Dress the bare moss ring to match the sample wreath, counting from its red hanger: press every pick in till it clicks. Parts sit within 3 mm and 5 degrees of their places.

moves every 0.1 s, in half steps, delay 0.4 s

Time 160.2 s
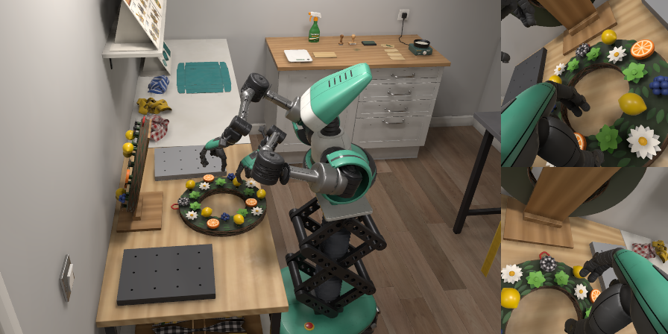C534 R469761642500600500411500545062t515508624i524585625m506585625r490540566l478539559e507712715 L504785661499600500592501539058t515490624i524417626m507417626r490459561l478460556e519722587

Lr500500502
hold
hold
hold
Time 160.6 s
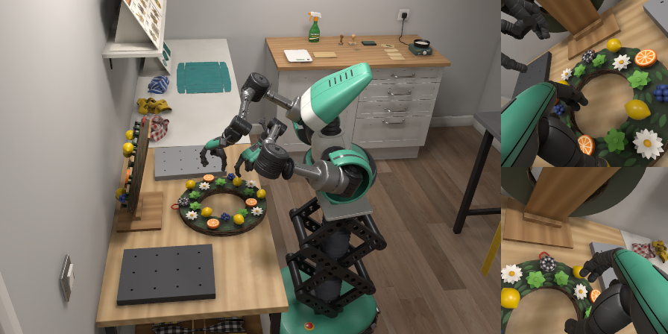C534 R469762642500600500411500545062t515508624i524585625m506585625r490540566l478539559e507712715 L504780661500600500592500539082t515502625i524405626m507405626r490460565l478461559e520719587

hold
hold
hold
hold
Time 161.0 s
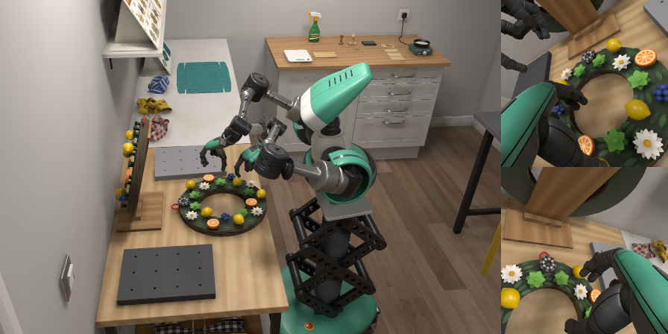C534 R469761642500600500411500545062t515508624i524585625m506585625r490540566l478539559e507712715 L504780661500600500592500539083t515502624i524405626m507404626r490460566l478461559e520719587

hold
hold
hold
hold
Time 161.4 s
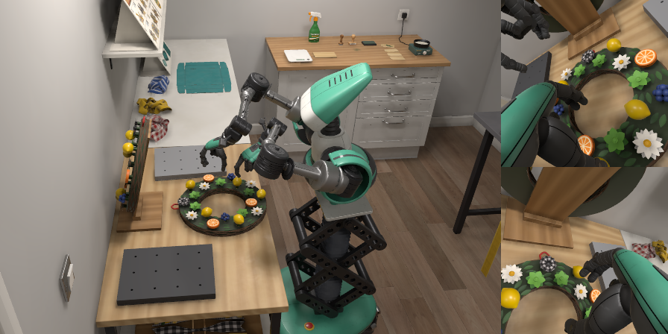C534 R469761642500600500411500545062t515508624i524585625m506585625r490540566l478539559e507712715 L504780661500600500592500539083t515502624i524405626m507404626r490460566l478461559e520719587

done
